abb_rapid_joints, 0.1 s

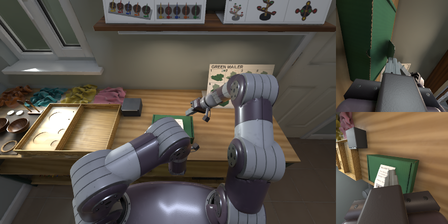R joints 7 31 18 92 -125 -45 122, 521 -116 141, 19 56 -81, 19 -83 -53, 0. L joints -57 23 54 101 55 -74 89, 423 -47 124, 97 -4 -25, 25 0 97, 0. Torso joints 658. Base. Head 0 50. Camera 19 -2 749, 64 0 -77, 0 -100 0
T_ROB_R: MoveAbsJ [7.0,31.2,18.4,92.1,-124.9,-44.9,122.3], vmax, fine, tool0;
T_ROB_R: g_MoveTo 0.0;
T_ROB_L: MoveAbsJ [-57.1,22.6,54.3,100.7,55.4,-74.1,88.5], vmax, fine, tool0;
T_ROB_L: g_MoveTo 0.3;
Set_torso [657.5];
Set_base [0.0,0.0,0.0];
Set_head [0.0,49.9];

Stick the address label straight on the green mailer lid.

T_ROB_R: MoveAbsJ [7.0,31.2,18.5,92.1,-124.8,-45.0,122.2], vmax, fine, tool0;
T_ROB_L: MoveAbsJ [-56.9,24.5,55.2,99.3,54.5,-74.9,89.5], vmax, fine, tool0;
T_ROB_L: g_MoveTo 0.0;
Set_base [0.1,0.1,0.0];
